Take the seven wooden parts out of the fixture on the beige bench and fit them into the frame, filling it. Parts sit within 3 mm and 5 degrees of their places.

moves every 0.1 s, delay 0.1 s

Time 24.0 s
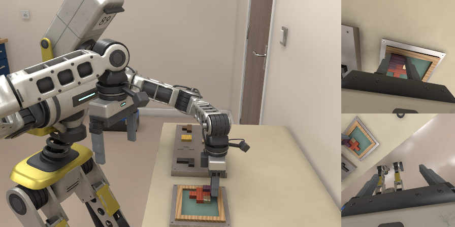C522 R470589415500600500454500411110e409552380 L534647459501600500493500400041e518600528

L501505501
L501504501
L500503501
L500502500
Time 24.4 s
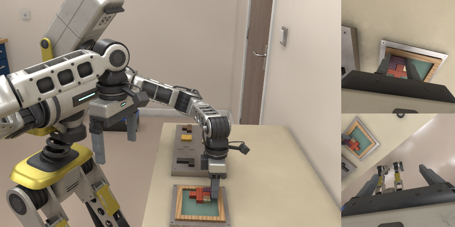C522 R470589415500600500454500411110e409552380 L534649459501600500493500400041e517601529

hold
hold
L500501500500500500510
L500501500500500500505
hold
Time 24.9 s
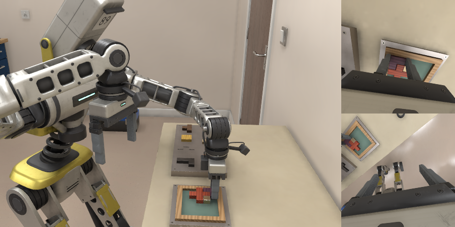C522 R470589415500600500454500411110e409552380 L534650459500600500493500400051e517601529

hold
L500497500
L500492500
L501485504500500500530
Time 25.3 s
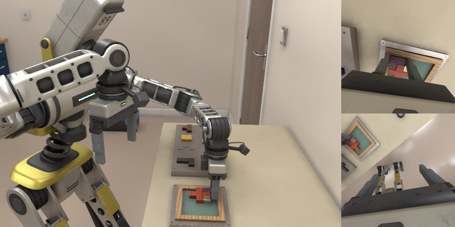C522 R470589415500600500454500411110e409552380 L534650459500600500493500400046e517601529

L501479511
L502480523
L503485536
L505490545
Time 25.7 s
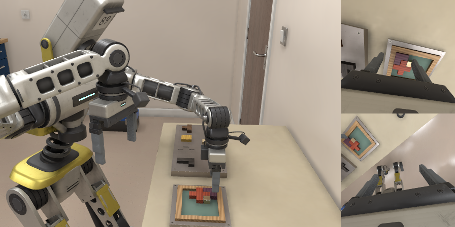C522 R470589415500600500454500411110e409552380 L534642464500600500493500400076e519598533

L505496550
L505499552
L504500553
L504500552
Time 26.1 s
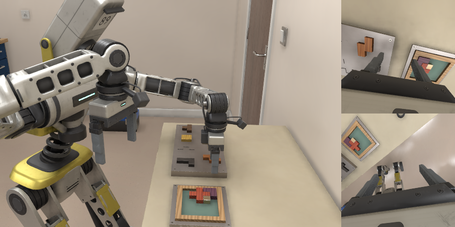C522 R470589415500600500454500411110e409552380 L536639485501600500493500400076e520598554

L505501552
L505500552
L505500552
L505500551
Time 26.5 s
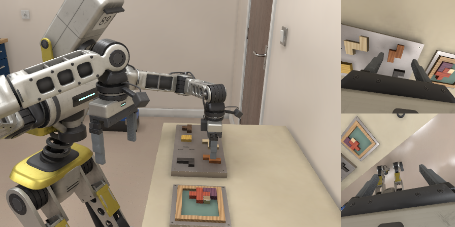C522 R470589415500600500454500411110e409552380 L538639507500600500493500400076e514597574

L505501548
L504502542
L503503535
L502504525
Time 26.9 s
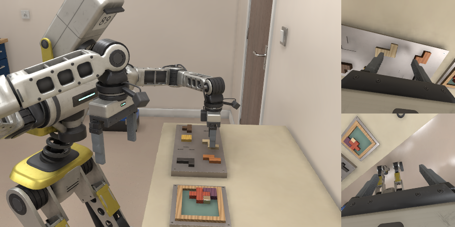C522 R470589415500600500454500411110e409552380 L540640528500600500493500400076e506593591

L501505514
L501505506
L501504502
L500503501
